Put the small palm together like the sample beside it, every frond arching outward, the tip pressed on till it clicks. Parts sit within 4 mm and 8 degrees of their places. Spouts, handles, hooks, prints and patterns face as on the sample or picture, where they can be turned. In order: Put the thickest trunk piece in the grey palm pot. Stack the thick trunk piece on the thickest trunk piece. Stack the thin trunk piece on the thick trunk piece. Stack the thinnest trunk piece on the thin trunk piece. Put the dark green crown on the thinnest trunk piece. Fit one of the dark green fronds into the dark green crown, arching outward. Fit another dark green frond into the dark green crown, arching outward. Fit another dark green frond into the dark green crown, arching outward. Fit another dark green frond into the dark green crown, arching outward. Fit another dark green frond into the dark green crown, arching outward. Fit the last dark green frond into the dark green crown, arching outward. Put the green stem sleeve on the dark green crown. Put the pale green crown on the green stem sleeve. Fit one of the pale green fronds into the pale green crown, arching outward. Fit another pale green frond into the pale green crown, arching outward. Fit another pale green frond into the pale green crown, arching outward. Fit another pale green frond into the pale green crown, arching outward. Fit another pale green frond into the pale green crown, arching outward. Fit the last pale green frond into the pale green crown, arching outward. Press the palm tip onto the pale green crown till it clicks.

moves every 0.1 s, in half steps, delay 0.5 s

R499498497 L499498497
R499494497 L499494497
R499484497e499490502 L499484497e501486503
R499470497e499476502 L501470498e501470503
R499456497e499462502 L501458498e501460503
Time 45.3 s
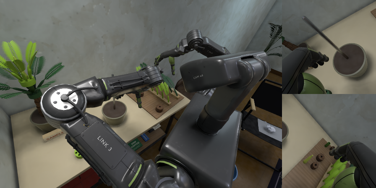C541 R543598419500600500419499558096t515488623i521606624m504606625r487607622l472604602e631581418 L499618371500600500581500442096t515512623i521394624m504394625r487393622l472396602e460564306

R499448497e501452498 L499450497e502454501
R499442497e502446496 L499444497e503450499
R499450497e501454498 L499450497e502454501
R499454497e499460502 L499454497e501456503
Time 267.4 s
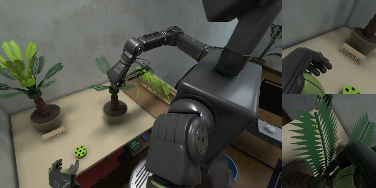C541 R480611389491595530434517427000t516535624i516556626m507545563r490543556l478542551e553561446 L435664313496558581600500505058t515489624i521417626m504417625r487416622l472415609e509606226

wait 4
Rt503522491i504477490
Rt501511497i502489496
R503500503t500499500i499500500
Rt500497500i499502500
Rt500496500i499504500
Rt500492500i499510499m500499503r500498502l500499502
Ri499510499m500500504r500497504l500499503
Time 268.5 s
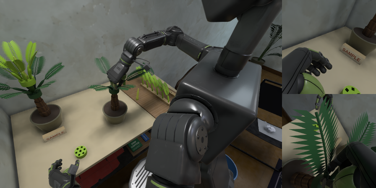C541 R480611389491595530434517427000t516535624i517556626m507545563r490543556l478542551e553561446 L435665313496558581600500505058t515489624i521417626m504417625r487416622l472415609e509606226

Rt499496500i499506500m500497506r500498507l501497504
Rm499500507l501499505
Ri500499500m499500504r500500504
Rt500501500m500501504l500500503
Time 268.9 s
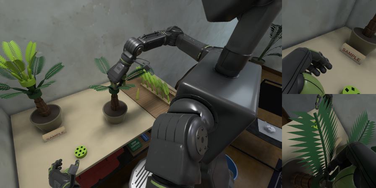C541 R480611389491595530434517427005t516532624i516559626m507545563r490543556l478542551e553561446 L435665313496558581600500505058t515489624i521417626m504417625r487416622l472415609e509606226

R503490497r500500502
R505478493m500500502r500500502l500500502
R507468490m500500502r500500502
R507464490l501500501
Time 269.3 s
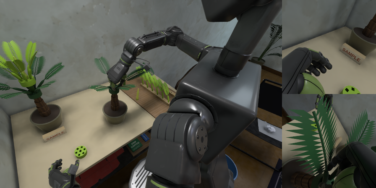C541 R480611389491595530434517427014t515526624i515568626m506543570r490541563l479539556e553561446 L435665313496558581600500505058t515489624i521417626m504417625r487416622l472415609e509606226

R513462501500502500500
R521460518500506500500
R531458544501516498500
R540456568500528496500
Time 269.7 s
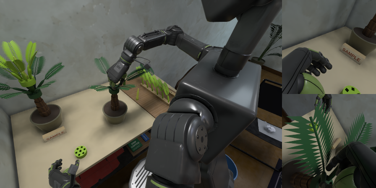C541 R480609388491595530434517427013t515527624i515567625m506543572r490540565l478539559e553560446 L435665313496558581600500505058t515489624i521417626m504417625r487416622l472415609e509606226

R542460584500540496500
R540470589500548496500e561474520
R536480588499552493500
R534488587499554493500
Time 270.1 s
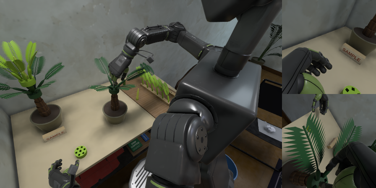C541 R483600390492595531431517430012t515527624i515567625m507543574r490540566l479539559e554556447 L435665313496558581600500505058t515489624i521417626m504417625r487416622l472415609e509606226

R532496588498554495500
R532504588498554495500
R533510589496554494500
R532514588495554496500
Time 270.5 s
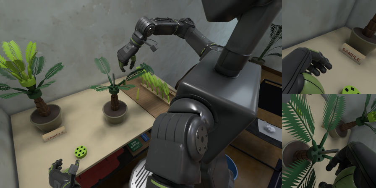C541 R492593408505595530413519454012t515527624i515567625m507543574r490540566l479539559e567551452 L435665313496558581600500505058t515489624i521417626m504417625r487416622l472415609e509606226

R532520586497552497500e541504507
R533526584497552497500
R533528584495554496500
R535534581494554498500
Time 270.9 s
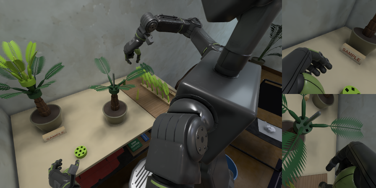C541 R500593427521595522403523492012t515527624i515567625m507543574r490540566l479539559e578550455 L435665313496558581600500505058t515489624i521417626m504417625r487416622l472415609e509606226

R536538579496552498500
R536542577496552498500
R537544575496552500500
R538548573496554500500
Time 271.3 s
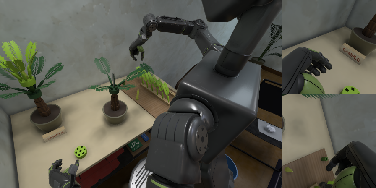C541 R507598446530595508409526531012t515527624i515567625m507543574r490540566l479539559e587552456 L435664313496558581600500505058t515489624i521417626m504417625r487416622l472415609e509606226

R540550570495554502500e522516501
R541552566495554502500e520514500
R540554563495552502500e515516500
R542558560495552502500
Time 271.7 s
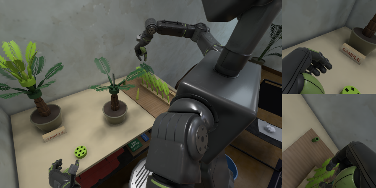C541 R514607463531595491428530563012t515527624i515567625m507543574r490540566l479539559e593557457 L435664313496558581600500505058t515489624i521417626m504417625r487416622l472415609e509606226

R543560558497554503500
R546562555497554503500
R546562550497552503500
R545564548498554506500
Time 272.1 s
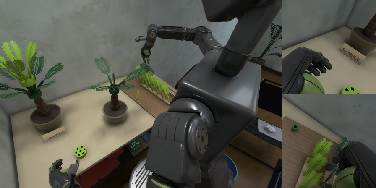C541 R523619477523594475459533585012t515527624i515567625m507543574r490540566l479539559e598561458 L435665313496558581600500505058t515489624i521417626m504417625r487416622l472415609e509606226

R548570545498552506500
R553576545498552504500
R551576539498544504500
R546568531500530504500e501520498
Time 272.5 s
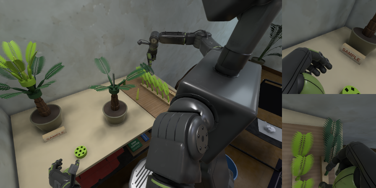C541 R532633490509593465496536593012t515527624i515567625m507543574r490540566l479539559e600566457 L435664313496558581600500505058t515489624i521417626m504417625r487416622l472415609e509606226

R536554522501518503500
R525536513502510501500
R514518504
R504504502
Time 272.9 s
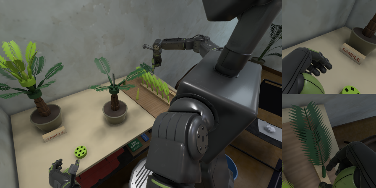C541 R542649500491592463531538587012t515527624i515567625m507543574r490540566l479539559e601572457 L435664313496558581600500505058t515489624i521417626m504417625r487416622l472415609e509606226

hold
R501498498500500500500
hold
R499506493
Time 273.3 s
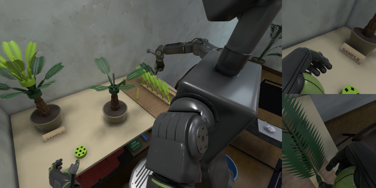C541 R548661504485592464541539583012t515527624i515567625m507543574r490540566l479539559e601576456 L435664313496558581600500505058t515489624i521417626m504417625r487416622l472415609e509606226

R496518485502500501500
R495524482
R496524485
R498518490
hold
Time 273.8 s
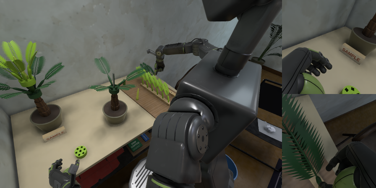C541 R548661505485592464541539583012t515527624i515567625m507543574r490540566l479539559e601576456 L435664313496558581600500505058t515489624i521417626m504417625r487416622l472415609e509606226

hold
hold
R501498498
Rt500505500i500496500
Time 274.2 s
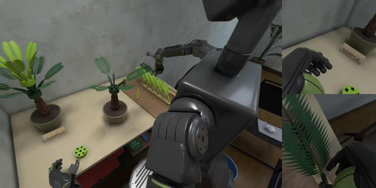C541 R547666502484592465541538583012t515527624i515567625m507543574r490540566l479539559e601578456 L435664313496558581600500505058t515489624i521417626m504417625r487416622l472415609e509606226

hold
Rt500505500i500496500
Rt500504500i501495500
Rt500504500
Rt500504500i501495500
Rt500504500i500495500
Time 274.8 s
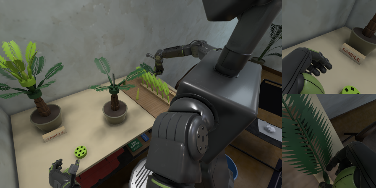C541 R547667501484592465541538583012t515528624i515566625m507543574r490540566l479539559e600579456 L435664313496558581600500505058t515489624i521417626m504417625r487416622l472415609e509606226

Rt500501500i500499500
Rt500505498i500495498m500500499r500500499
Rt501510496i502492496m500500497r500500497l500500497
Rt501512496i502490496
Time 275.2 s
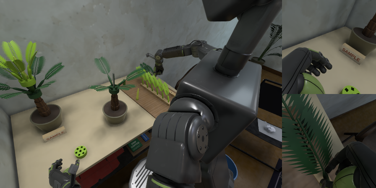C541 R547667501484592465541538583003t515534624i516560625m507543574r490540566l479539559e600579456 L435664313496558581600500505058t515489624i521417626m504417625r487416622l472415609e509606226

Rm500500497r500500497l501500497
Ri501490497m500500497r500500497l501501498
Rm500500497l501501498
Rm500500497r500500497l500500498
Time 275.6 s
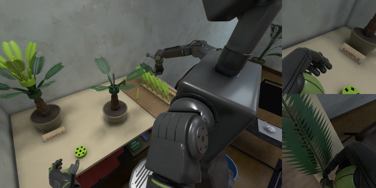C541 R547667501484592465541538583001t515535625i516559626m507543574r490540566l479539559e600579456 L435664313496558581600500505058t515489624i521417626m504417625r487416622l472415609e509606226

Rm500500497l500500498
Rm500500497r500501497l500500498
R498498499
Rm500500497r500501498l500501498
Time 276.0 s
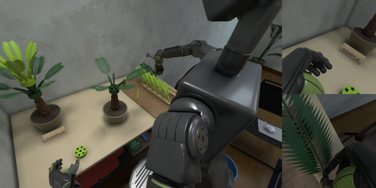C541 R547667501484592465541538583000t515536624i516558625m507543570r490540562l479540556e600579456 L435664313496558581600500505058t515489624i521417626m504417625r487416622l472415609e509606226

R499498497
Rm500501498r500501498
hold
hold
